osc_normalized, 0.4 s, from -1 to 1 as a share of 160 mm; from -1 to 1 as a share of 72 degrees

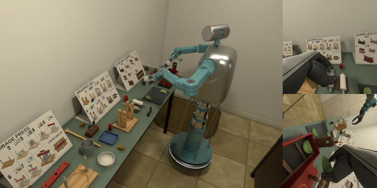R 495 -183 175, 53 -6 -84, 4 100 -5, 22, tips 15 21 125, 15 72 125, 7 44 69. L 450 346 277, 24 -43 -87, -87 -50 0, 22, tips 15 -28 124, 21 -65 125, 4 -65 125. Base. Camera -105 1714 1175, 33 -76 -56, -89 -44 7

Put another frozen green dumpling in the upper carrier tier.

[-0.244, -0.486, -0.170, 0.000, -0.001, 0.008, 0.85, 0.000, 0.000, 0.000, 0.000, 0.000, 0.000, 0.000, 0.000, 0.000, 0.000, 0.000, 0.000, 0.000, 0.000, 0.000, 0.54, 0.000, 0.000, 0.000, 0.000, 0.000, 0.000, 0.000, 0.000, 0.000, 0.000, 0.000, 0.000]
